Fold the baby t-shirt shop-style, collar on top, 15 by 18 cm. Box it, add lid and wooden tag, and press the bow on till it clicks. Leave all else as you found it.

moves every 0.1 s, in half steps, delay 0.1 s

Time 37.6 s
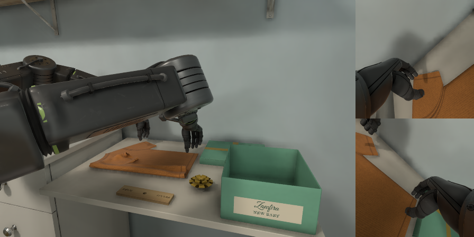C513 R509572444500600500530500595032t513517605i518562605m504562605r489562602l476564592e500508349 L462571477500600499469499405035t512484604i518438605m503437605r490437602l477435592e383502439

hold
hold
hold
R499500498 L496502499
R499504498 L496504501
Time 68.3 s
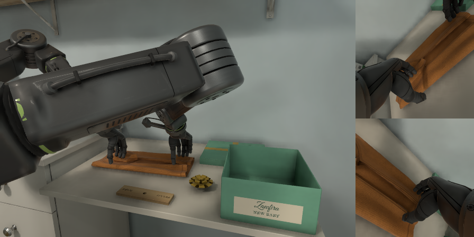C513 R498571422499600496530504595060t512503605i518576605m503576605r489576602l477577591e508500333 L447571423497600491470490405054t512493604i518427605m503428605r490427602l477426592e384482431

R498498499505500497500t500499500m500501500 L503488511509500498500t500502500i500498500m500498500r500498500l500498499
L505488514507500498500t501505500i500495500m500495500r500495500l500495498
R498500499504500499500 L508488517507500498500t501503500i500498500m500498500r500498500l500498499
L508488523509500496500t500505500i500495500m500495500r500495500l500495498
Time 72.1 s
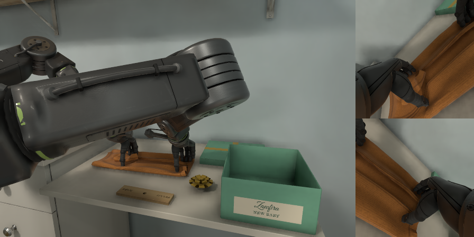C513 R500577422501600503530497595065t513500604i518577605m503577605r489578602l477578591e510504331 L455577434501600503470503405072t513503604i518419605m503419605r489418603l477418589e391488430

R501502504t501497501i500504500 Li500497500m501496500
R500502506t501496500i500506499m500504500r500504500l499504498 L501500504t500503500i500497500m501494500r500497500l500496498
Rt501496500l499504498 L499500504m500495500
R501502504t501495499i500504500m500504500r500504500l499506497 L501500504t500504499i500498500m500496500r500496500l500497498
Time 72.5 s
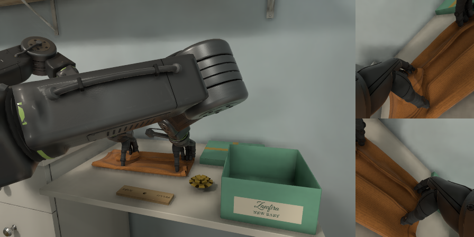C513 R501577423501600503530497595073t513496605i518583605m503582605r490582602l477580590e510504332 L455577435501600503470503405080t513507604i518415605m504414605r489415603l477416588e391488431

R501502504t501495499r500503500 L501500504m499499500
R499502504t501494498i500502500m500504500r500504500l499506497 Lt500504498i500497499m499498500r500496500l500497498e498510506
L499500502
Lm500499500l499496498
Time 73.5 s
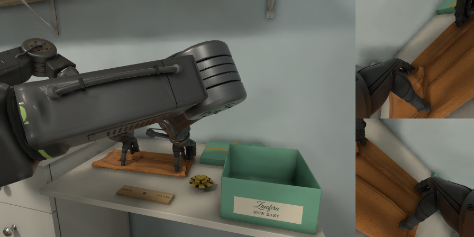C513 R501577424501600503530497595080t513491602i518587605m503587605r489587602l476585587e510505332 L456577435501600503470503405081t513510603i518411604m503411605r489410603l476412586e390489431

Rt501505502 L498500499
Lt500499500
Rt500503501
hold
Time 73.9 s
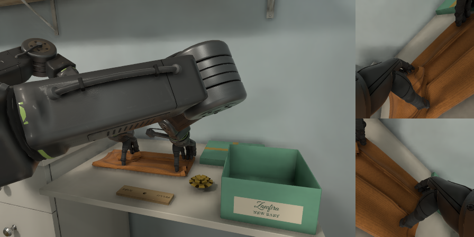C513 R501577424501600503530497595080t513494604i518587605m503587605r489587602l476585587e509504332 L456577435501600503470503405081t513506603i518411604m503411605r489410603l476412586e390489431

hold
hold
hold
hold
hold
Rt499502500
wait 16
Rt500502500
hold
hold
Rt500501501
hold
hold
hold
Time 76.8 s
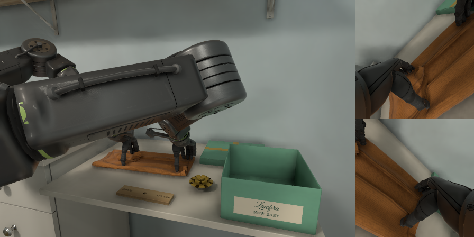C513 R501577424501600503530497595079t513495604i518587605m503587605r489587602l476585587e510504332 L456577435501600503470503405081t513507603i518411604m503411605r489410603l476412586e390489431

hold
Rt501501500
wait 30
Lt501499501
hold
hold
Rt500501500
hold
hold
Lt500500499
hold
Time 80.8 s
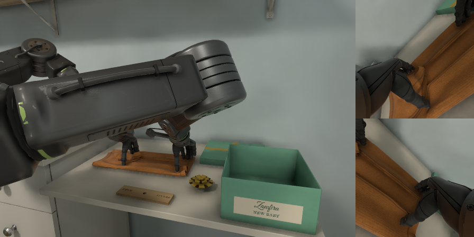C513 R501577424501600503530497595079t513496604i518587605m503587605r489587602l476585587e509504332 L456577435501600503470503405081t514506604i518411604m503411605r489410603l476412586e390489431

hold
Lt500499500
hold
hold
hold
hold
hold
Lt500499500
hold
hold
Rt501500500
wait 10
Lt499500501
Rt500501500
hold
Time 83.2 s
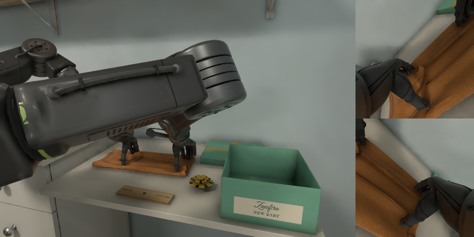C513 R501577424501600503530497595079t513495603i518587605m503587605r489587602l476585587e509504332 L456577435501600503470503405081t513507603i518411604m503411605r489410603l476412586e390489431

Lt500499500
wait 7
Rt501501500
hold
hold
hold
hold
hold
Rt500502501i500499500m500496500r500498500l500499501 Lt500496501i500501500m500504500r500503500l500502501
R498496499t500504502i500497501m500497501r500497500 L498494499i500504501r500504500l500503502
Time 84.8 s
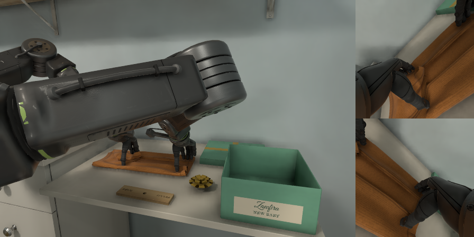C513 R501577424501600503530497595079t513495603i518587605m503586605r489587602l476585587e509505332 L456577435501600503470503405081t513506603i518412605m503411605r489411603l476413586e390489431

R498490499m500498500 L498490499500502500500r500504500
R498484499502498501500m500499500 L498484499t500497501
R498480499502496501500t500503501 L498480499500504500500t500500501m500501500
R499476498500494500500t500500501e496482499 L498478499501504498500t499502501
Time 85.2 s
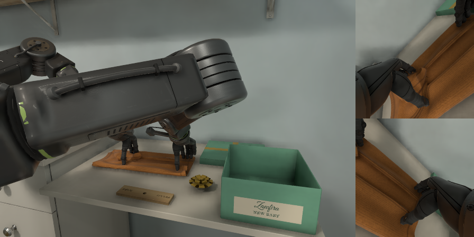C513 R501576424501600503529496596073t513498605i518584606m503584605r489584602l476584588e510504332 L456575435501600503469503405074t513503604i517419607m503415605r489414603l476415588e389488431

R499474498500494500500t500498500i500499500r500499500l500499500 L499476498501506498500i500497499m500501500r500501499l500501500
R496474499500494500500 L499476498500506500500
R496476499500492500500t500500499m500498500r500498500 L499476498500510500500t500499500i500496499m500502500r500501500l500501501
R496476499500488500500t500501500m500499500l500499501 L497478497500518500500i500498499m500502500r500502500e477496508
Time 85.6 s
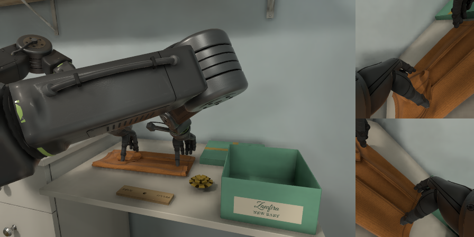C513 R501571424501600504525496597074t513497605i518583606m503583605r489583602l476583588e509501331 L456571435501600503465503406075t512505605i517419607m503416605r489416602l476416588e386486431

R495476497498482499500t500506501i500497500m500497500r500497500l500498501 L495478495500528500500t500497500m500503500r500503500l500502501e464506519
R492476498498476499500t499501499 L494478492499534502500i500501499l500501501e459506520
R492476498498474499500t500503500i500499500r500497500l500498501 L493478488499538502500t500499500i500498500m500501500r500503500l500503501
R491478495500474500500t500497499m500498500l500499501 L490478483498540501500t500494500i500502500m500502500e456506517
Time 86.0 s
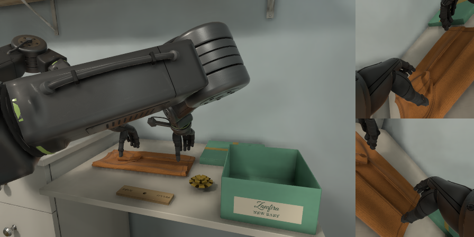C513 R500568424501600503515497599067t513500605i518580606m503581605r489581602l476581589e509499330 L455568434501600503451503413071t512502605i517418606m503418605r489418602l476418589e382486434

R489478495500474500500t500500499i500499500m500499500r500497500l500498501 L489478478498540501500t500497500i500504500m500504500r500503500l501500500e451512520
R487480494498472499500t500504500m500498500 L486480475498540499500i500503499l500501501
R485480494498472499500t500501500i500500499m500498500l500499500 L484482473498540499500t500499499i500502499m500504500r500503500l500503501
R483482493498474499500t500503500i500497499m500496500r500498500l500498501 L483482471500540500500t500501500i500501500m500501500l500502501
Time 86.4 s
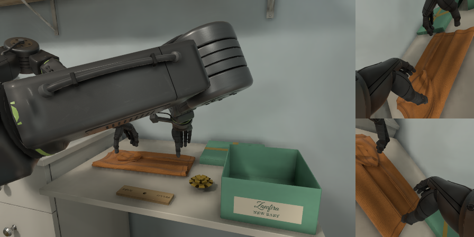C513 R499564423501600502499498600065t513501604i518579606m503579605r490578602l476579590e510499328 L453564431501600502432502427065t513498605i517421605m503422605r490421602l477419589e374487436

R484484491498474499500t500503500i500497500m500496500r500497500l500497501 L484482469499538502500t500496500i500503500m500502500r500503500l500503501
R484484491499476502500t500501500i500498500m500499500 L482484466498536501500t500499500i500503500m500502500
R484486491499476502500t500505500i500497500m500498500r500497500 L483486464498536501500t500498500i500501500m500501500r500503500l500503501
R484488491500478500500t500502500i500498500m500498500 L483490464498534501500t500493500i500504500m500503500
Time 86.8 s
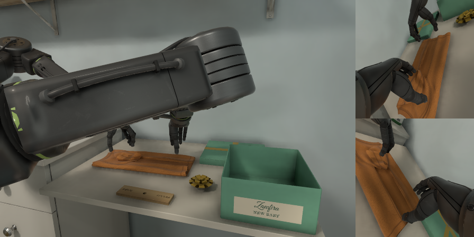C513 R496562422500600501484499599060t513503605i518577605m503576605r490575602l476576591e511501327 L451562426501600501417501444060t513496605i517424605m504424605r490424602l477423591e367486437

R483490493498478499500t500502500m500499500r500498500l500499501 L482490466498532501500t500497500m500503500r500503500l500502501
R483494493498480499500t500507500i500496500m500497500 L482492468498528499500i500503500m500501500e480492497
R485494494498482499500t500501500i500499500m500499500r500499500l500498500 L484494469500526500500i500502500m500502500l501502500e484492498
R485496494500486500500t500505500i500497500m500498500 L485496471500522500500t500498500i500502500m500501500
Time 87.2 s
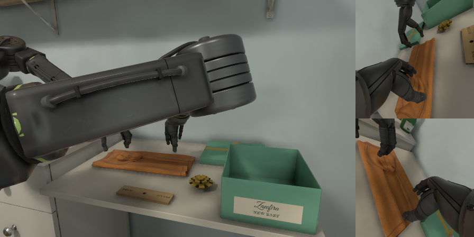C513 R493560421501600500470500595051t513509605i518573605m503573605r490573602l476574592e511503326 L448560419501600501407501462054t513493605i517427605m504427605r490427602l477426592e362485437

R489496495500488500500t500498500 L488496476499518502500t500492500i500504500m500503500l500501500
R491498495 L490498485t500499500i500501500m500501500
Rm500499500 L494498492t500502500
hold
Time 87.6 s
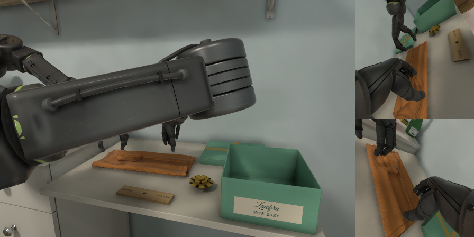C513 R492560420501600501466500594051t513508605i517572605m503572605r490573602l476574591e512504326 L446560417500600500405500469048t513489605i517430605m504429605r490427602l477426592e361484437

hold
hold
B501500501
B506498511
B514496528
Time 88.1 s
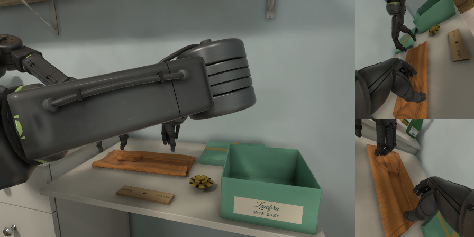C513 R491560421501600501465500594051t513508605i517572605m503572605r490573602l476574591e512504327 L446560417500600500405500469051t512493605i517429605m504428605r490427602l477426592e361484437

B522494541
B524494544
B519495536
B510497519
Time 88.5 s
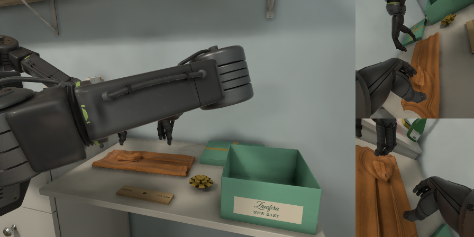C513 R487561439500600500454500589051t513508605i517572605m503572605r490573602l476574591e517504345 L442560430499600500409499458051t513493605i517429605m504428605r490427602l477426592e355484439

L494494490
hold
hold
hold
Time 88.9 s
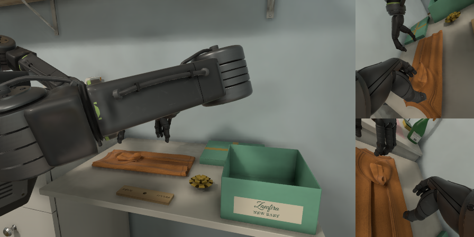C513 R485559440501600501452500588051t513508605i517572605m503572605r490573602l476574591e519503350 L441559430500600500410500456051t513493605i517429605m504428605r490427602l477426592e353484439

hold
hold
hold
R483498502500496500500r500499500 L495500497500504500500r500501500
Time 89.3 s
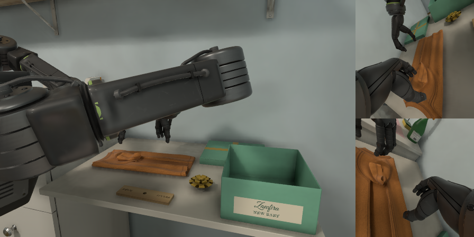C513 R485560441500600500453500588051t513508605i517572605m503572605r490573602l476574591e518504351 L441560431500600500410500456051t513493605i517429605m504428605r490427602l477426592e354484439

R469502508500492500500r500498500l501499500 L490502497501508498500t500499500i500501500m500501500r500502500l500501500
R451502512500486500500t500505500i500497500m500499500 L486504496501514498500t500497500i500503500
R443502513500482500500t500501500i500498500m500498500r500498500l500498500 L485506496501516498500t500499500i500501500m500502500l500501500e473520507
R434504515500480500500t500504500i500498500 L483506495501520498500t500498500i500502500m500501500r500501500l500501500e471524507
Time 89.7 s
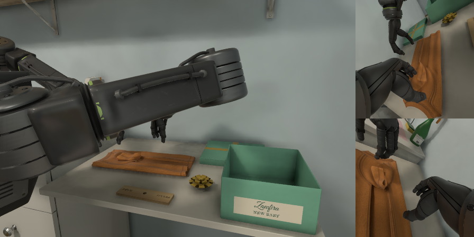C513 R479560443500600500447500584048t513510605i517570605m503571605r490571602l477572591e516504355 L439560430500600500407501462048t513491605i517431605m504429605r490429602l477428592e351486439

R429506516500478500500t499500500i500499500m500498500r500498500l500498500 L481508495501522498500t500493499i500504500m500503500r500502500l500502500e467530508
R425508517500476500500t500503500i500498500m500499500 L479510494501524498500t500499500i500501500m500501500l500501500
R423508518500474500500t500508499i500495500m500498500r500498500l500498500 L479512494501526498500t500494499i500504500m500503500r500502500l500502500e470528504
R423508518499472502500t500501500i500499500m500499500 L481512495501528498500t500502500i500499500m500501500l500501500e470526504
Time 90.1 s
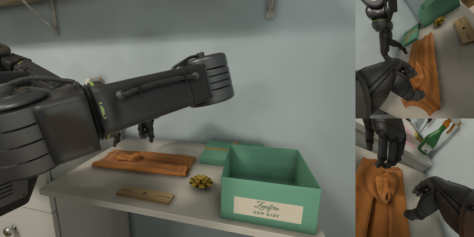C513 R468562446501600500437500578045t513511605i517568605m503569605r490569602l477571591e513506360 L436562430501600501404502474043t513488605i517433605m504431605r490431602l477429592e346489440

R423510517499472502500t500505500i500497500m500497500r500498500l500498500 L481514495499528498500t500501500i501500500m500502500r500502500l500502500e470530504
R425512515502472501500t500497500i501500500 L483516495499528496500t500502500i500499500e470536504
R425514515502474501500t500499500i500499500r500498500 L485516494501530496500t500499500i500501500m500502500r500502500l500502500e472538505
R426516513502476501500m500499500 L487518494501532496500t500495500i500503500m500501500
